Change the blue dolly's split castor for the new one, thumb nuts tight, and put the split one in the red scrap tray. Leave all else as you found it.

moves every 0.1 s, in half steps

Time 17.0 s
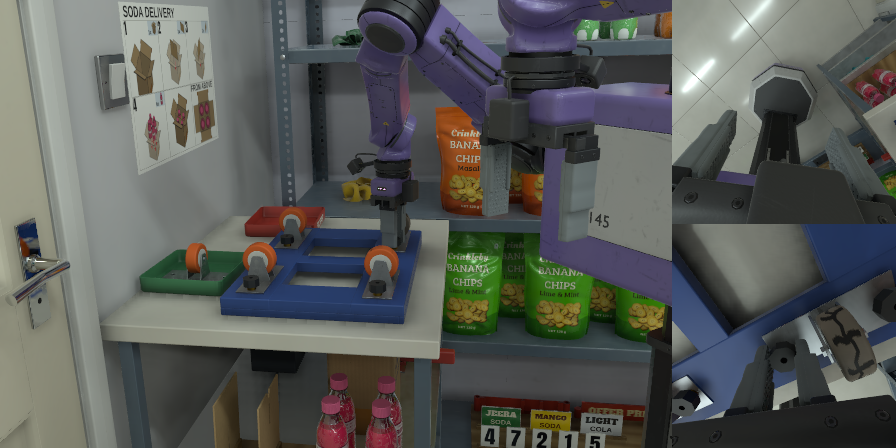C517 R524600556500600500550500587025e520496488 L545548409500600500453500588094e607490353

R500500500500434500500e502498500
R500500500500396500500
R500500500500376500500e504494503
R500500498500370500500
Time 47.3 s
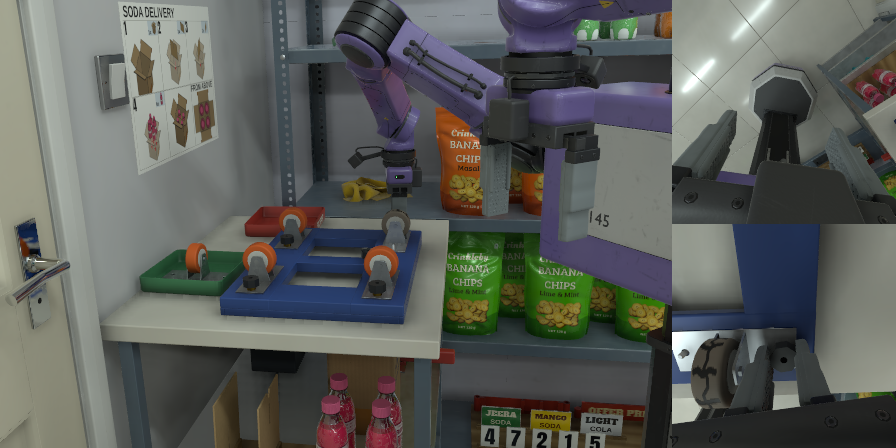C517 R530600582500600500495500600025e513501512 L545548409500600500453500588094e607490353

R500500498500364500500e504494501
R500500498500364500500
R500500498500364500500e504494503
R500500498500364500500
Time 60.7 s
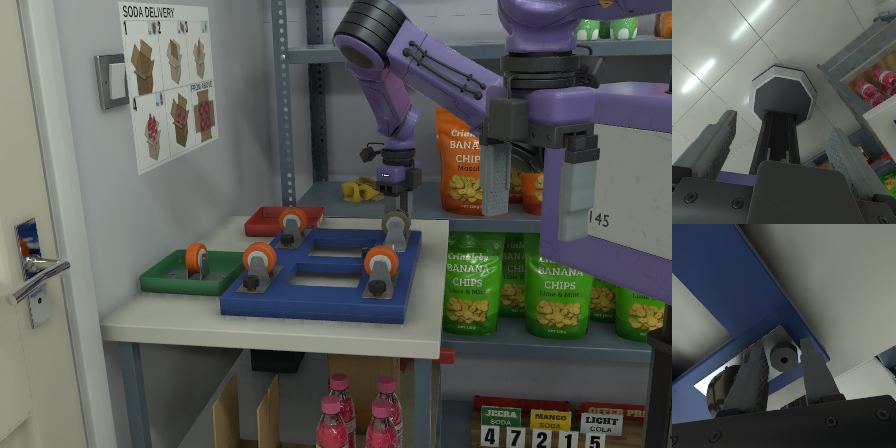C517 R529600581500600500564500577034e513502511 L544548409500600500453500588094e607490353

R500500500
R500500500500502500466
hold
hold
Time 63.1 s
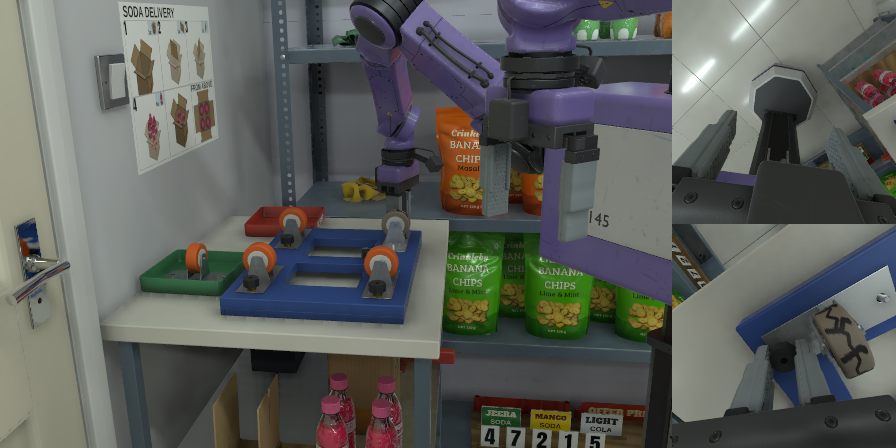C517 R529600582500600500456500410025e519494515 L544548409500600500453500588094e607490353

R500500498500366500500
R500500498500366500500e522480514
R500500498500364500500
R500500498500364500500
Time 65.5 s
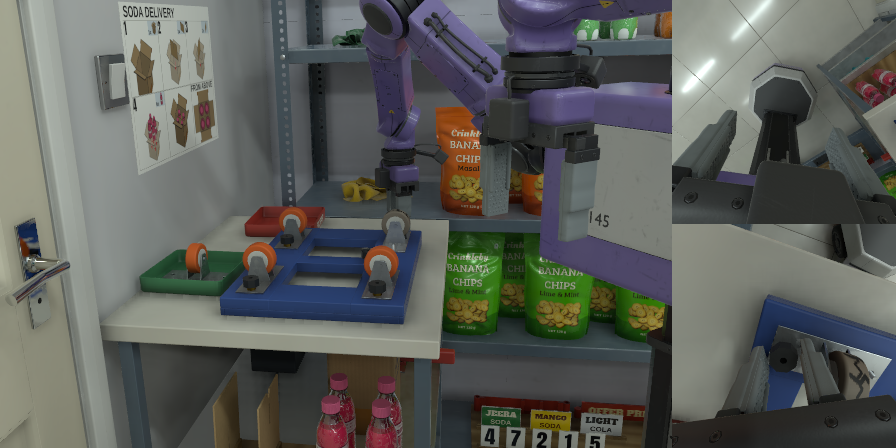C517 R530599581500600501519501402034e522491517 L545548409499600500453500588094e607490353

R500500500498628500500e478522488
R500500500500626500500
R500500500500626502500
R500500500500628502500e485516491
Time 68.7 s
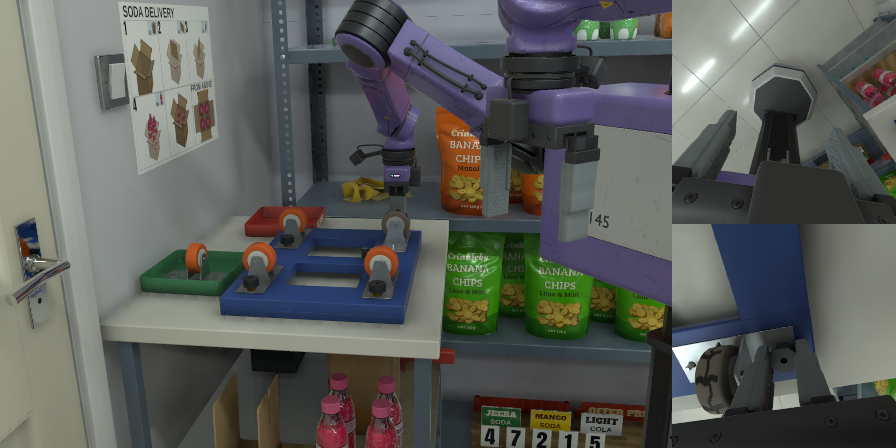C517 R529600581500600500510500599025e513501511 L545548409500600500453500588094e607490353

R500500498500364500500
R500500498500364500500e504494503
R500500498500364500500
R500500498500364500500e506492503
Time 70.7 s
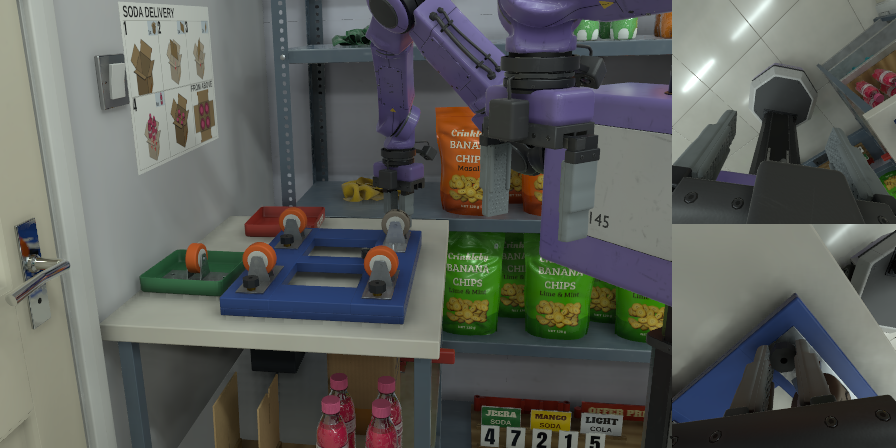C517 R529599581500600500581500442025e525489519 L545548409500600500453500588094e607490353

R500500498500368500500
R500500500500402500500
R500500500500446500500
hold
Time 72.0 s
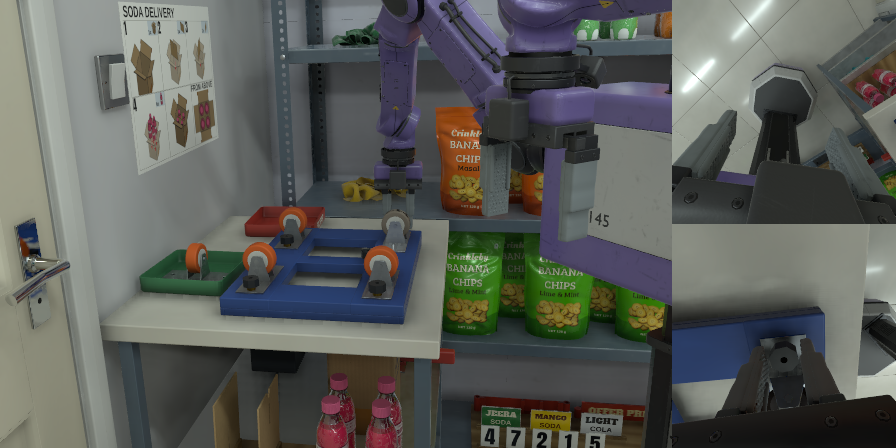C517 R529599581500600500598500481034e529485521 L545548409499600500453500588094e607490353

R500500500500620500500
R498500500500626500500e469524480
R500500500500628500500
R502500500500628500500e471526483
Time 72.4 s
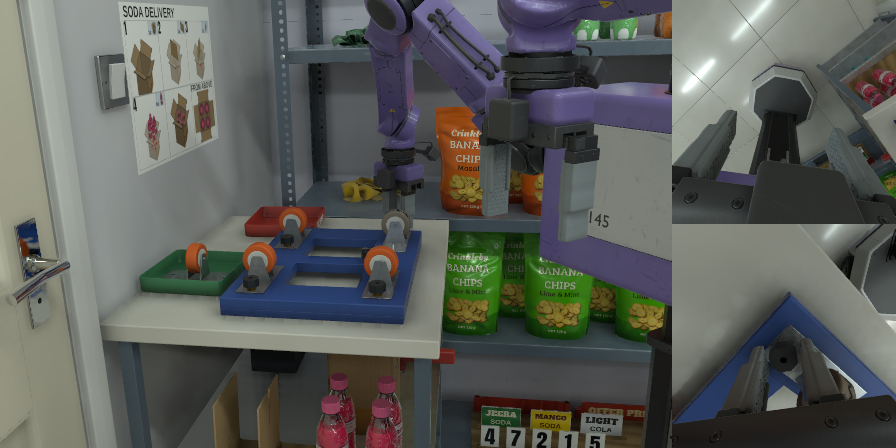C517 R529599581500600500559500419034e524490518 L544548409500600500453500588094e607490353

R500500500500628500500
R500500500500626500500
R500500500500626500500e479520490
R500500500500628502500
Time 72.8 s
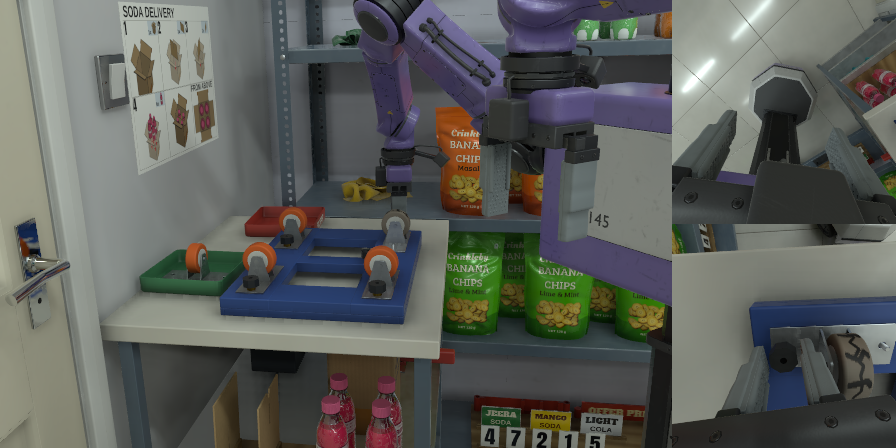C517 R529599581500600500484500401034e520493515 L544548409500600500453500588094e607490353

R502500500500628500500e481520491
R500500500500628500500
R500500500500626500500e485518491
R500500500500626502500
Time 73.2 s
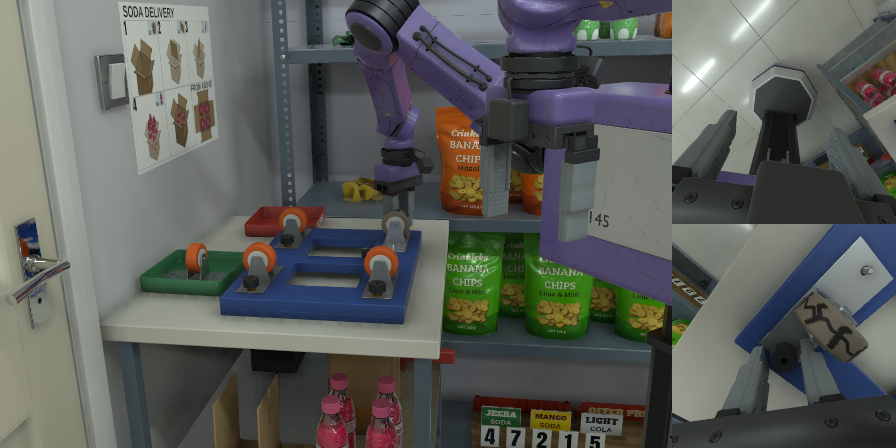C517 R529599581500600500419501441034e517496513 L544548409500600500453500588094e607490353

R500500500500628502500e489514494
R502500500500628500500
R500500500498628500500e489514494
R500498500500626500500
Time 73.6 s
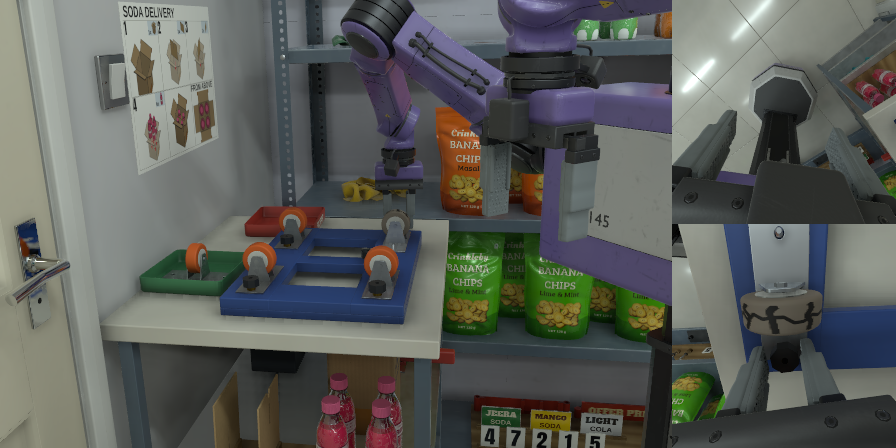C517 R530599581500600500401500516034e515498512 L545548409500600500453500588094e607490353

R500500500500628500500e491512494
R500500500500612500500
R500500500500572502500
hold
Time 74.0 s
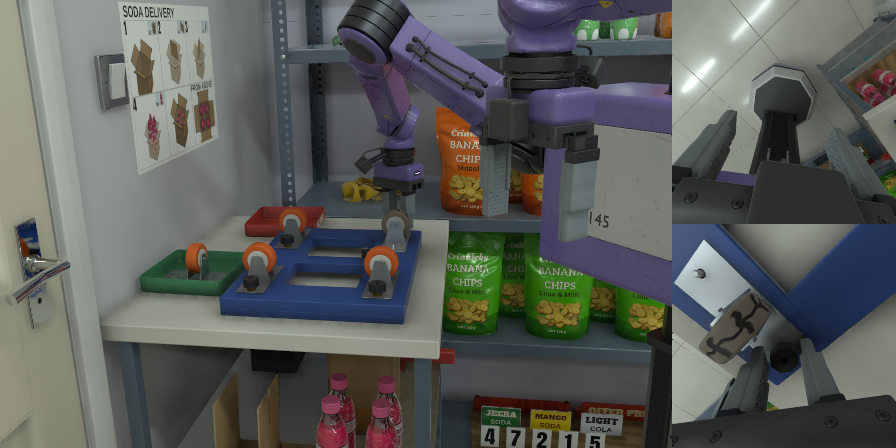C517 R529599581500600500433500574034e514500512 L544548409500600500453500588094e607490353

hold
R500500498500500500466
hold
hold
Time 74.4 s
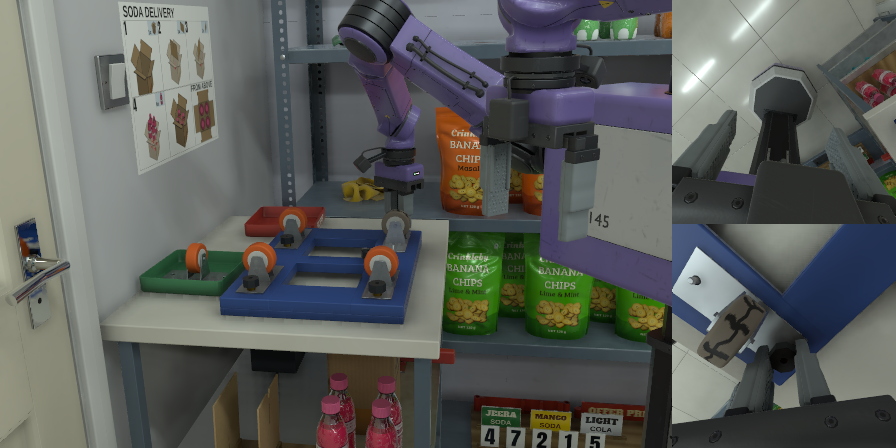C517 R529599581500600500435500576025e514500512 L545548409500600500453500588094e607490353

hold
R500500500500484500500
R500500500500444500500e500500500
R500500500500404500500
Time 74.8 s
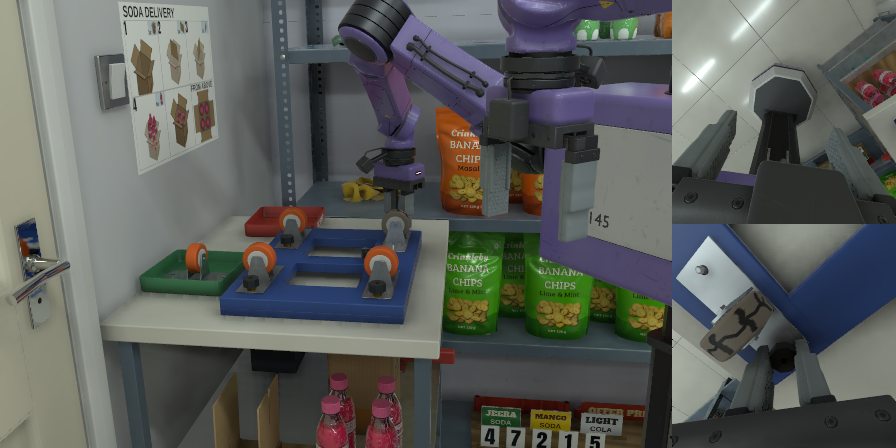C517 R529599581500600500422500563025e514500512 L545548409500600500453500588094e607490353

R500500500500382500500e504494503
R500500500500376500500
R500500500500374500500e508490503
R500500500500374500500
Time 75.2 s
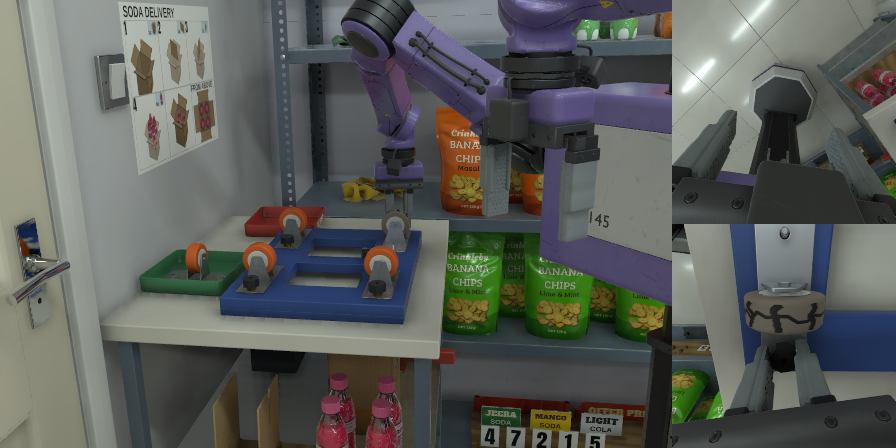C517 R529599581500600500400500492025e516498513 L545548409500600500453500588094e607490353

R500500500500374500500e508490503
R500500500500374500500
R500500500500374500500
R500500500500374500500e513484506
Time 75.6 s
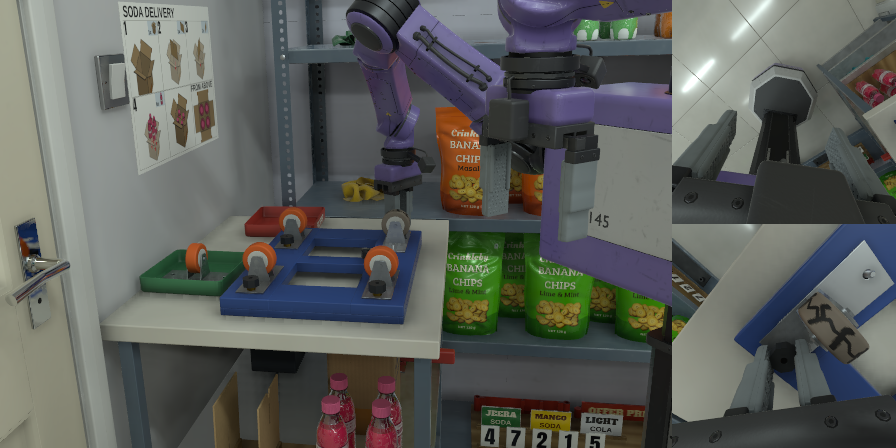C517 R529599581500600500435500424025e518496514 L544548409500600500453500588094e607490353

R500500500500376500500
R500500500500374500500e513486506
R500500500500374500500
R500500500500374502500e517482509
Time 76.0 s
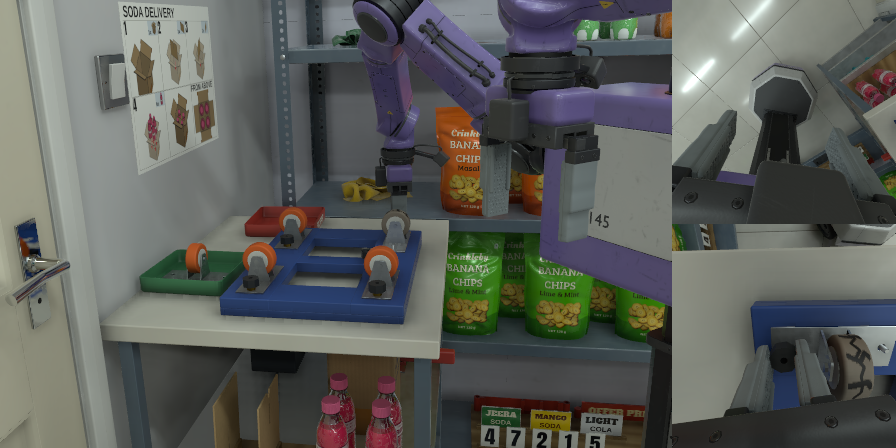C517 R529599581500600500506500400025e520493516 L545548409500600500453500588094e607490353

R500500500500374502500
R500500500500374500500
R500500500500374500500e526478515
R500498500500388502500
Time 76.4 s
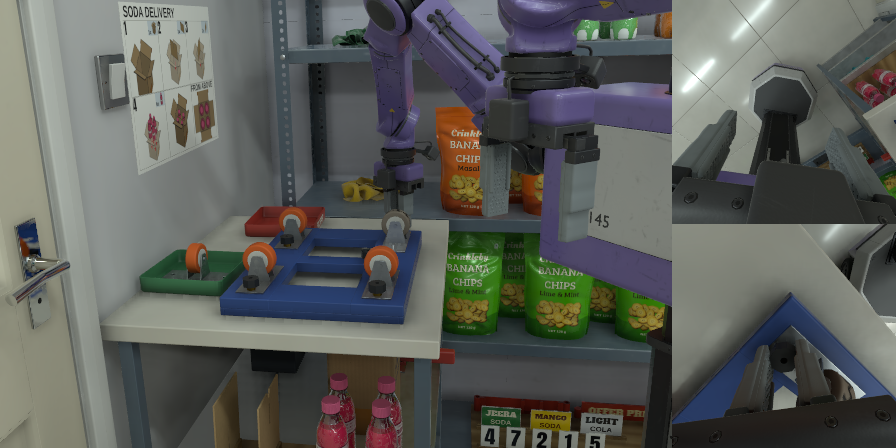C517 R529599581500600500574500433025e524489518 L545548409500600500453500588094e607490353

R500496500500420500500
R500494500500456500500
R500494498500482500500
hold
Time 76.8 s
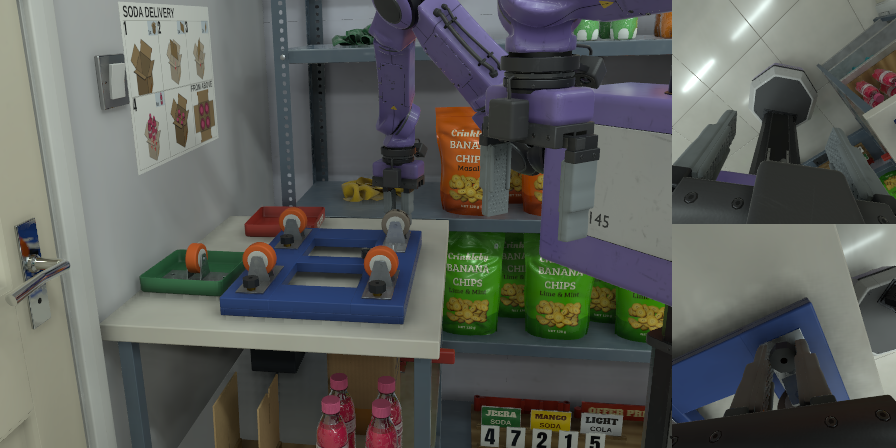C517 R529598581500600500590500456025e527487519 L545548409500600500453500588094e607490353

hold
hold
R500490500500530500500e490506488
R496480501500562500500e483510479
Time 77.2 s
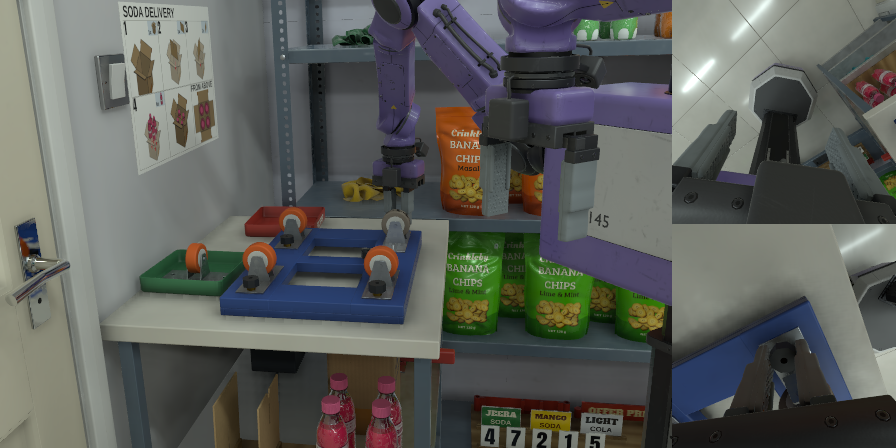C517 R530598581500600500586500448025e527487518 L545548409500600500453500588094e607490353

R477476506500590500500e474518473
R452480510500602500500e469526478
R427492514500610500500e464534486
R418504516500612502500e463538494
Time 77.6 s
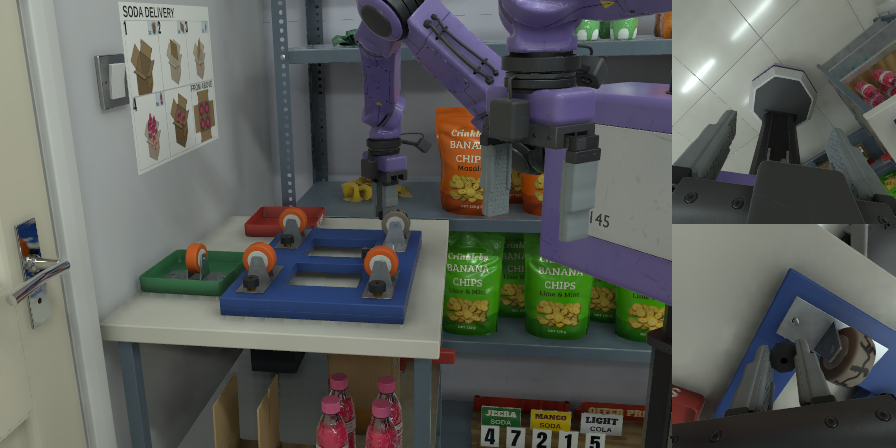C517 R521595583501600500539500408025e522491514 L545548409499600500453500588094e607490353

R435522513500608502500e465540502
R460532509500598502500e470536507
R483534503500572502500
R494526501500544502500
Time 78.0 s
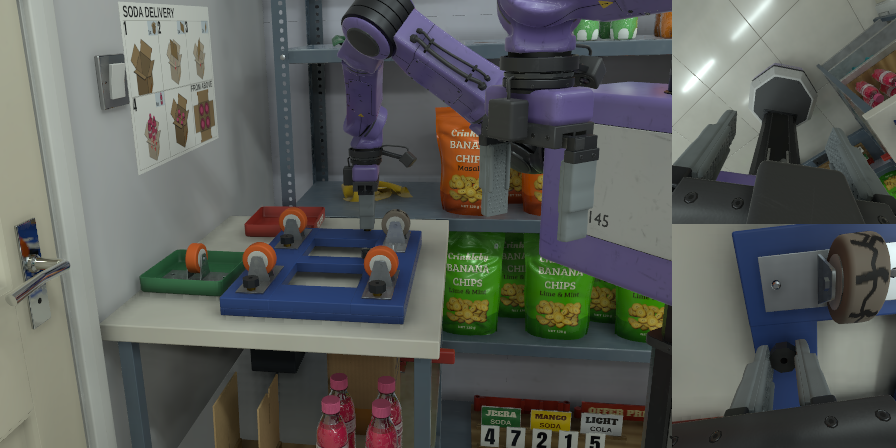C517 R513600585500600500485500401025e516498515 L544548409499600500453500588094e607490353

hold
R500506500500506500513
hold
hold
hold
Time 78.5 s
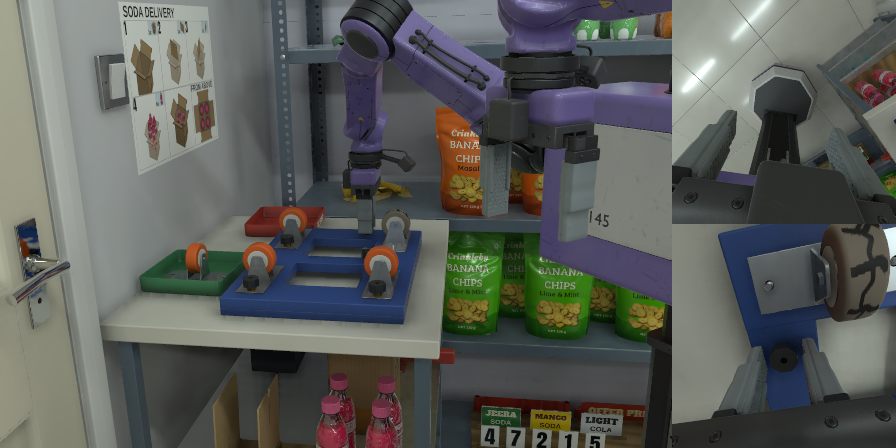C517 R513601585500600500480500402038e515499516 L544548409500600500453500588094e607490353

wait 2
R500482500501500506500
R498462500504500513500
R496428499505500519500
R503406494504500523503e545446463
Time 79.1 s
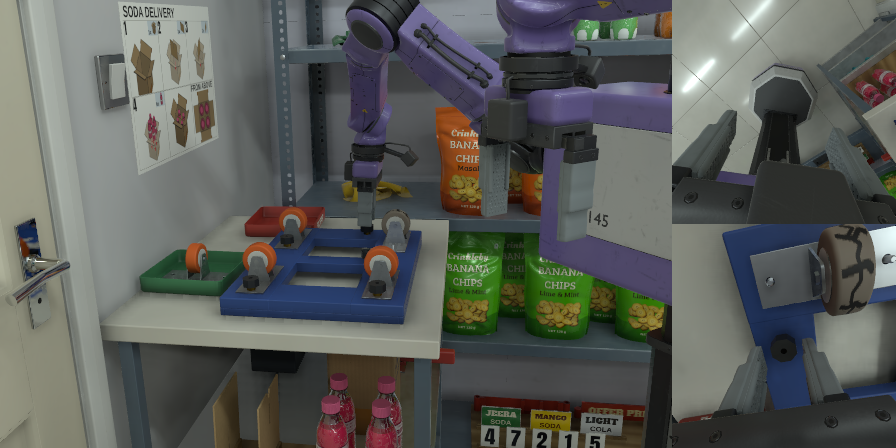C517 R513595585494600502480500402038e519494514 L544548409500600500453500588094e607490353

R529416471504500525500
R558444445504500525500
R577474428504500523500
R580490424504500523503e563456452
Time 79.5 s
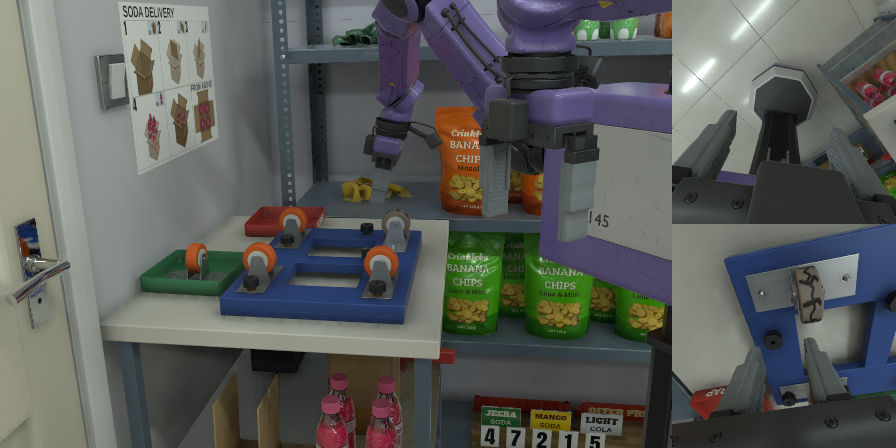C517 R521584577478598505480500402041e530484505 L544548409500600500453500588094e607490353

R568498437504500521500
R548500456503500519500
R526502478
hold
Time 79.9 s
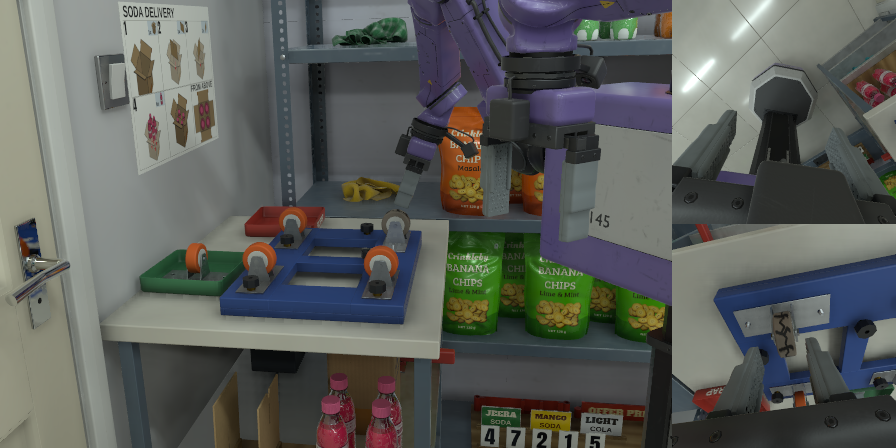C517 R530583568467594507480500402044e538478500 L545548409500600500453500588094e607490353

hold
hold
R500500498500500500500
hold
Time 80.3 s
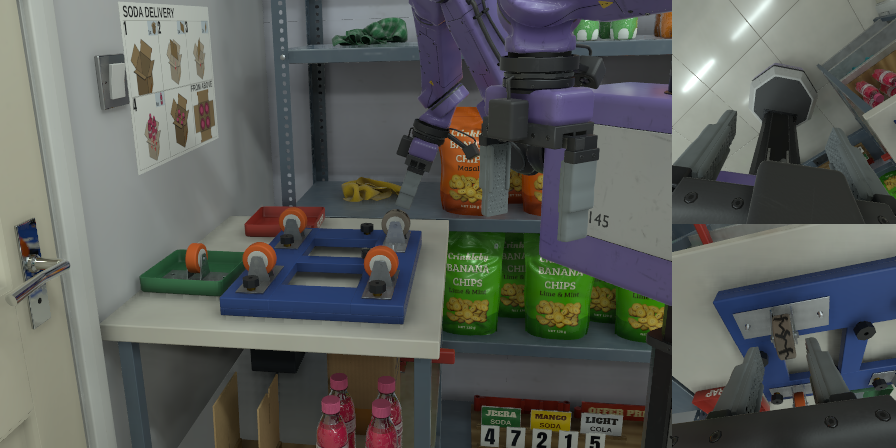C517 R531583568467594507480500402044e538478501 L544548409500600500453500588094e607490353

hold
hold
hold
R494514501
R490528500
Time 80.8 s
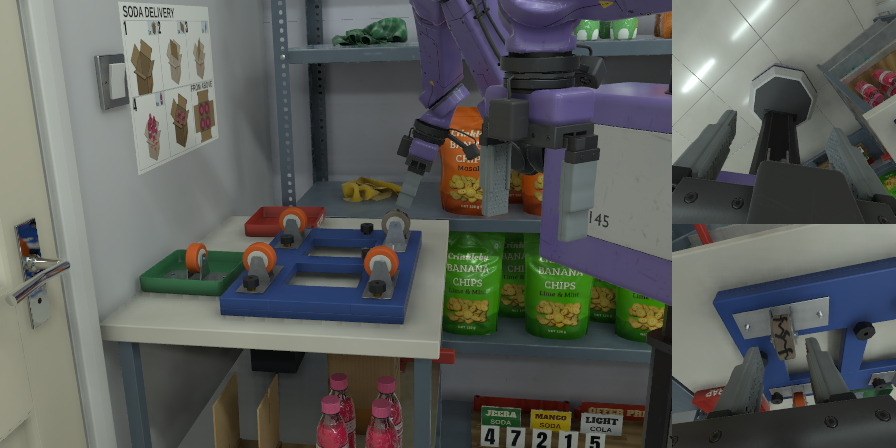C517 R530584568467594507480500402044e538478501 L544548409500600500453500588094e607490353

R486540502
R485540504
R489528502
hold
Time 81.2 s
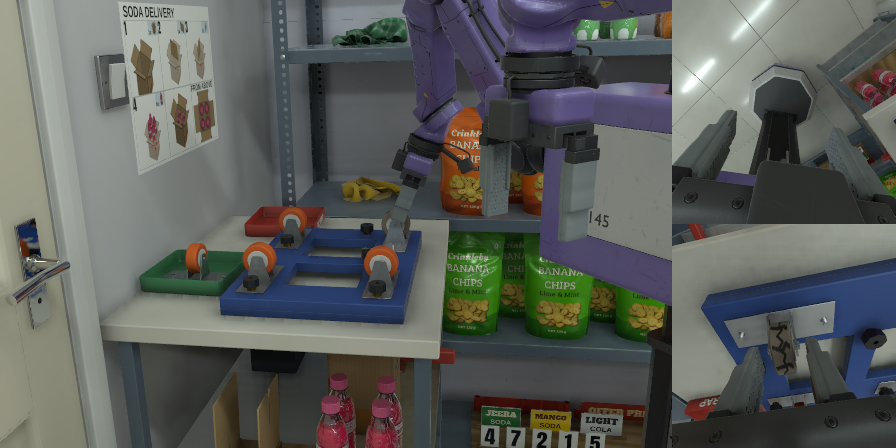C517 R528591569467594506480500402044e537479507 L544548409500600500453500588094e607490353

hold
R500498498500500500460
R500500500500500500460
R500500500500500500465
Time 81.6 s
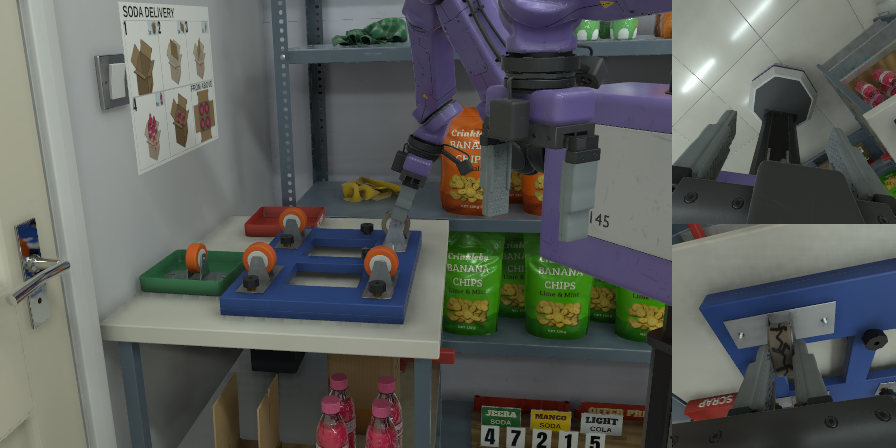C517 R528591568467594507480500402020e537479507 L545548409500600500453500588094e607490353

hold
hold
hold
R500486500e498502486
R500468502e503500472
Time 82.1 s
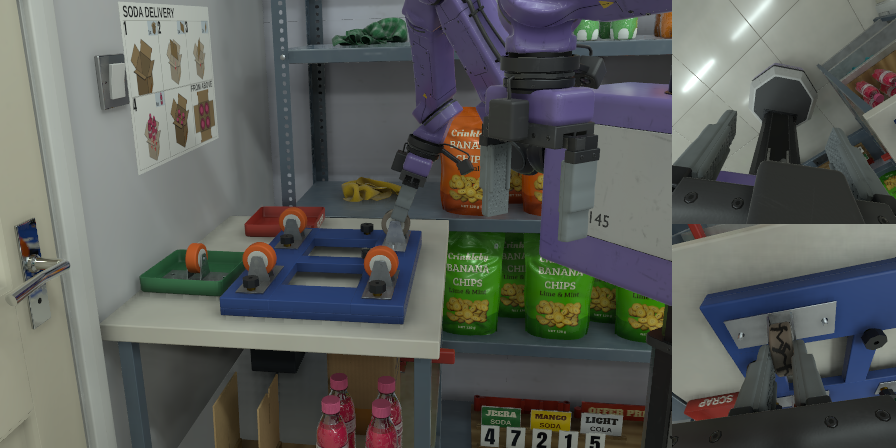C517 R528590568467594506480500402020e537479506 L544548409500600500453500588094e607490353

R492442511e507498459
R482430523e508498465
R457442549500498500500e496502501
R434468574e478510543
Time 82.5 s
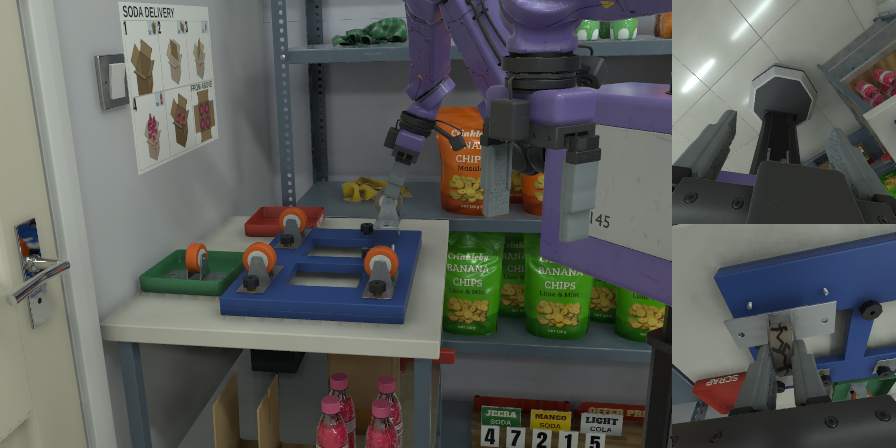C517 R523579574467594506481500402020e537479501 L545548408499600500453499588094e607490353

R417490593500496502500e467518573
R411500602e466526581
R411500602502498502500e468532582
R414498599e468536580
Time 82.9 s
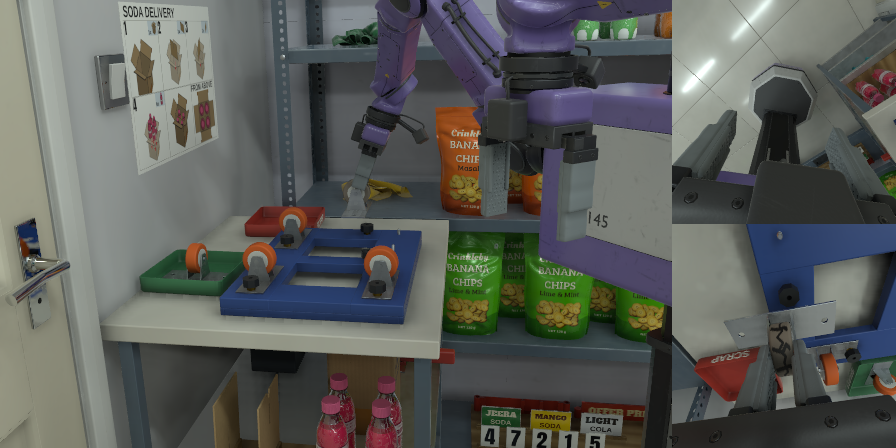C517 R508579591467594505482499402020e531483515 L544548409500600500453500588094e607490353

R414496597502498502500e470540580
R412498599
R411500602502498500500
R412502600502498500500
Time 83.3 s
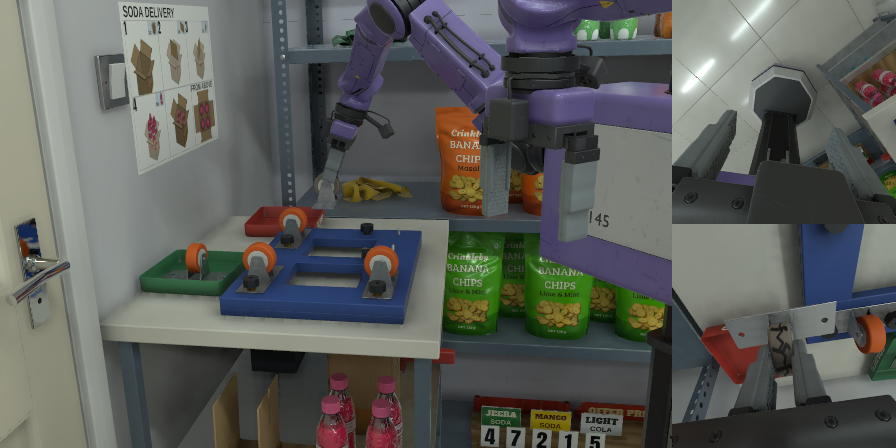C517 R492579609467594505484499401020e526491529 L544548409499600500453500588094e607490353

R416500597
R422498588e490570580
R439502569502498502500e493562564
R459508548e496548544
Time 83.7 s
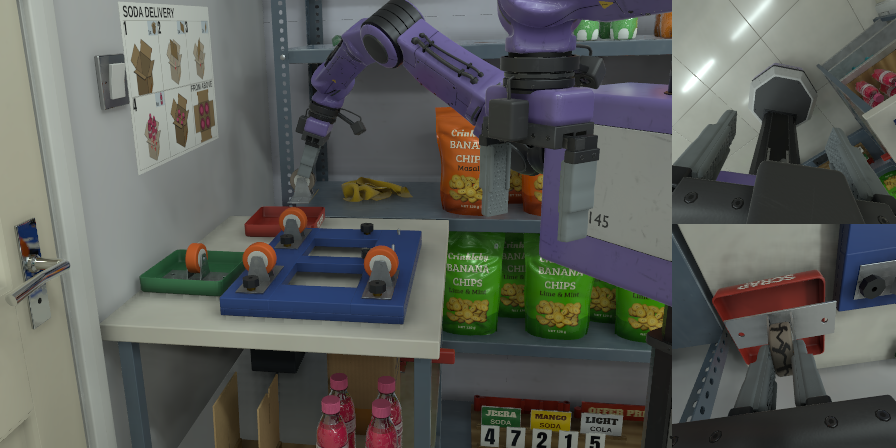C517 R480579624467594504485499401020e524503544 L544548409499600500453500588094e607490353

R479508525
R492504509
R498500500502500502500
R500498498
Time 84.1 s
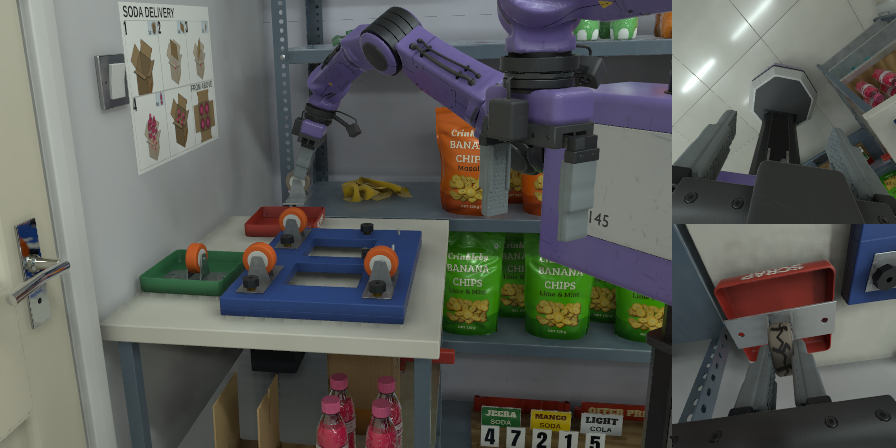C517 R478580626466594505485500401020e524506547 L544548409500600500453500588094e607490353

hold
hold
R489502502500500498500
R477508504499500496500
R460520509499500494500
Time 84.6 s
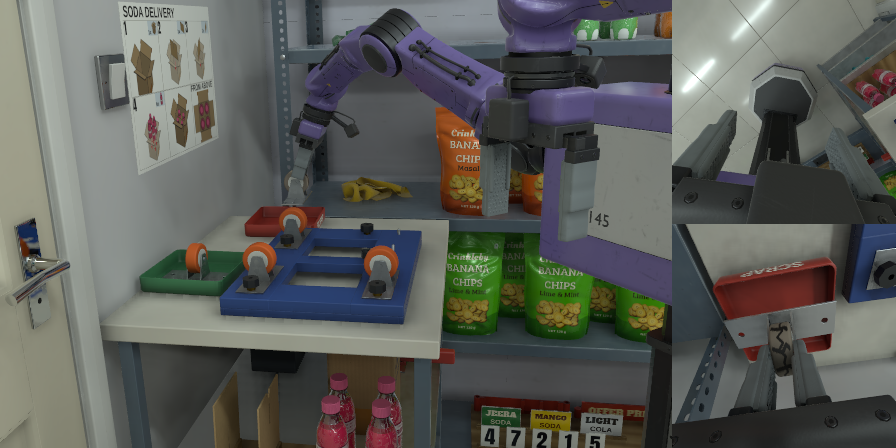C517 R476581626467594505485500401020e524508548 L545548409500600500453500588094e607490353

R451534512
R458552511500502498500
R475564506
R489562502
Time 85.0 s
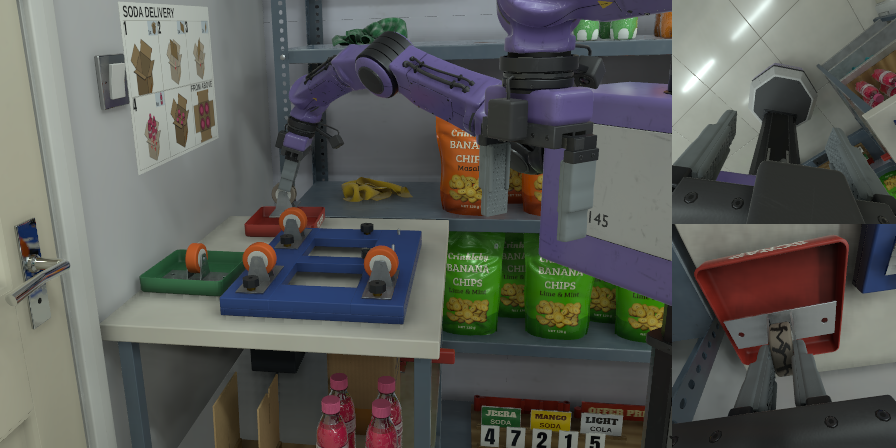C517 R469589628470595505485500401020e522517552 L544548409500600500453500588094e607490353

R498550500
R502534498
R502522498
R500514498
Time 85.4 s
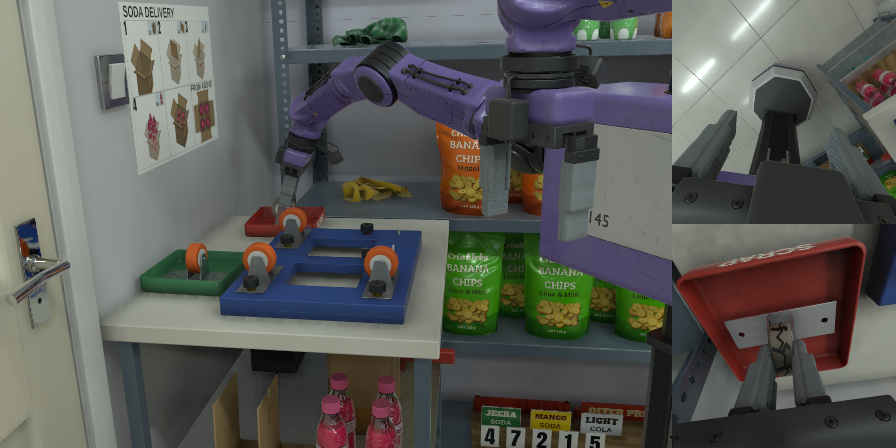C517 R468597628470595505485500401020e522520553 L544548409500600500453500588094e607490353

hold
hold
hold
hold
R500502500500500498515
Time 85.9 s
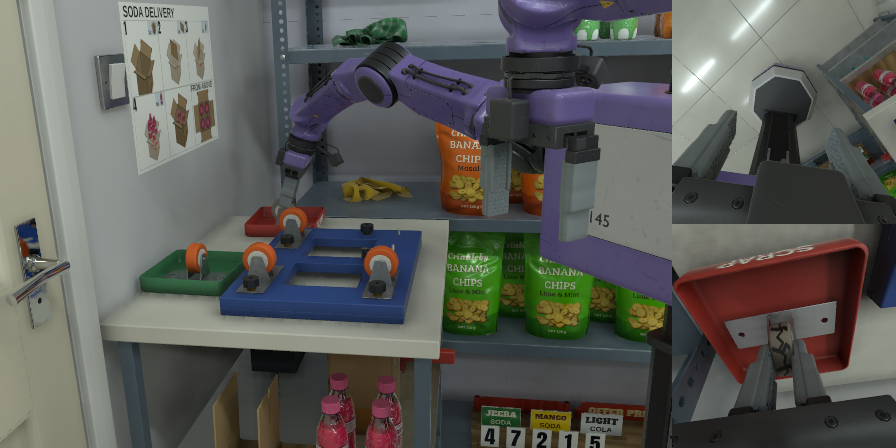C517 R468598628469595505484500401020e522521554 L545548409500600500453500588094e607490353

hold
hold
hold
R502490500
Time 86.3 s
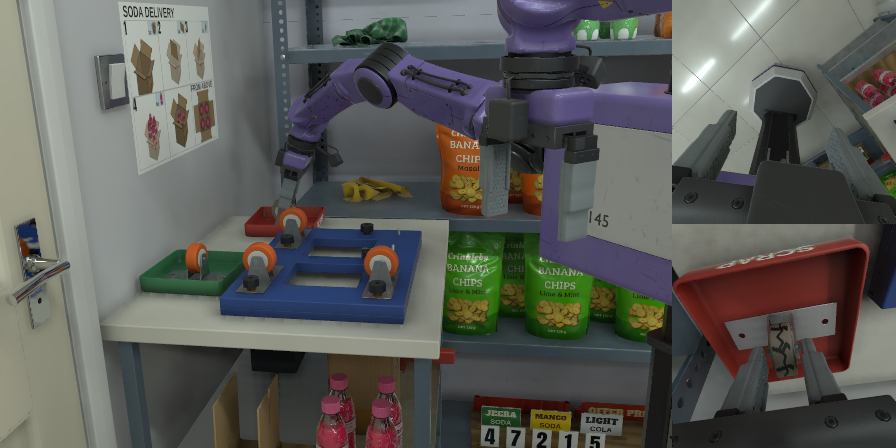C517 R468598628470595505484500401035e522521553 L544548409500600500453500588094e607490353

R502476500
R500452498498504500500
R499426496498514498500e496470479
R488420474499526496500e481460456
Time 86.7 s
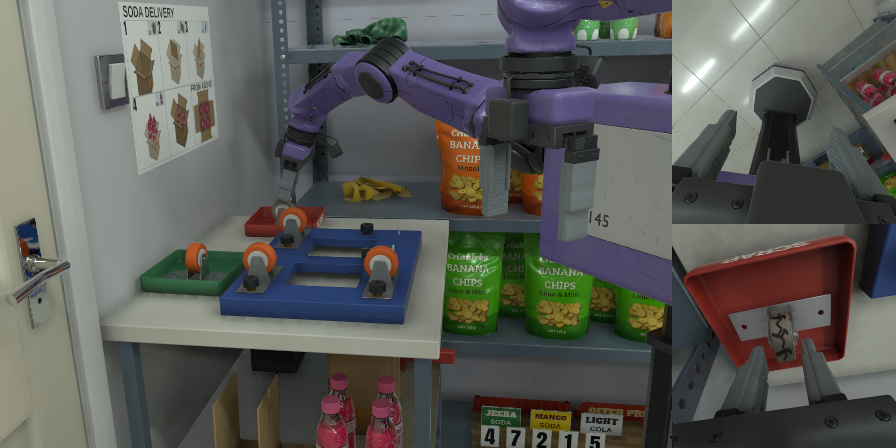C517 R468591628470595505482500402035e522518552 L544548409500600500453500588094e607490353

R474440441499538494500
R459468410497546491500
R451488394496552489500
R448498390494554489503
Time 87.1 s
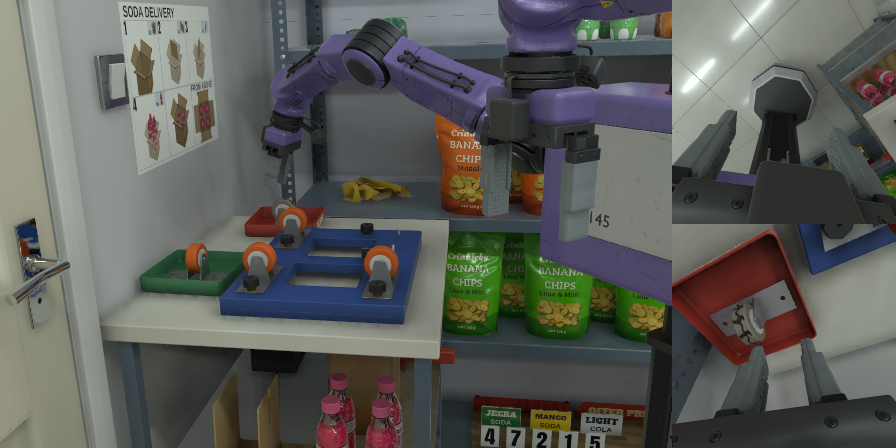C517 R462583615477597511457500410035e515511537 L545548409500600500453500588094e607490353

R450500390493558491500
R450500388492560490500e467508411
R450500388491560492500
R451500386489562492500
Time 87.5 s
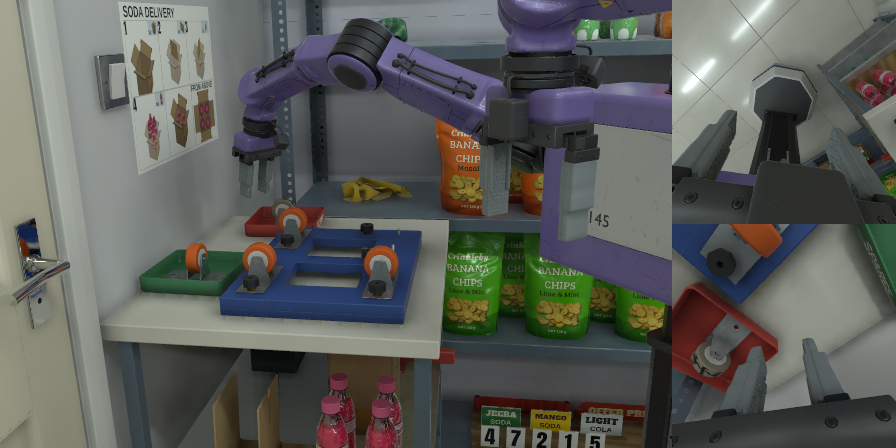C517 R454583595487598514427500431038e509511521 L545548409500600500453500588094e607490353

R451502386489562492500
R450500388489564494503
R448500388489562494500
R449500386489562496500e490520466
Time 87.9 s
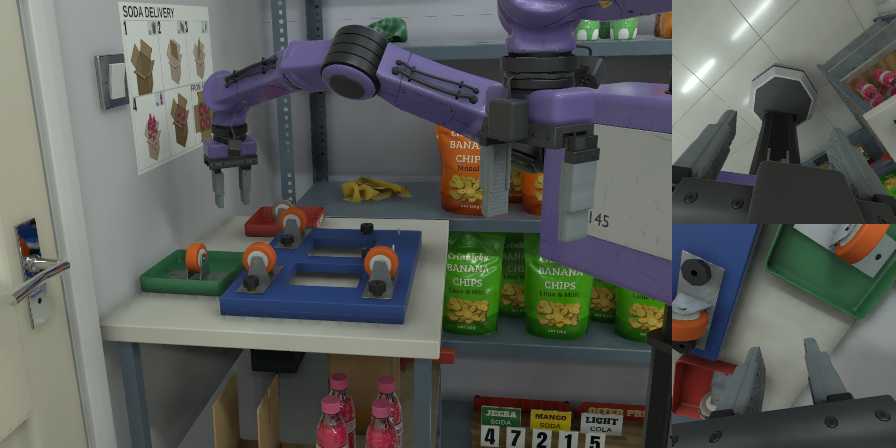C517 R444583575496599511407500464041e507513512 L544548409500600500453500588094e607490353

R449500386488560498500e491518470
R448500388488558500500e490520474
R451502394488554500500
R460508414490552500503
